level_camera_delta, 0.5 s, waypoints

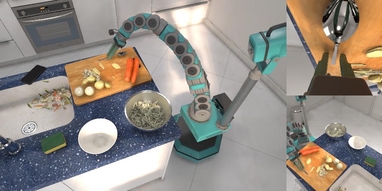R -217 799 936, -59 78 -22, 35 0 -94, 22. Camera 1695, 0 79 61, 100 0 0

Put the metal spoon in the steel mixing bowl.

R501499501501499500494
